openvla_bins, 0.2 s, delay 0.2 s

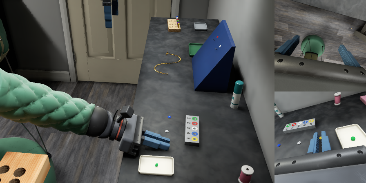R 76 145 820, 95 31 9, -11 55 -83, 9. L -84 -246 986, 0 83 56, -11 56 -82, 110. Camera 590, 0 -83 -56

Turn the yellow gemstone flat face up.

129 126 127 131 127 148 15 128 128 128 128 128 128 255
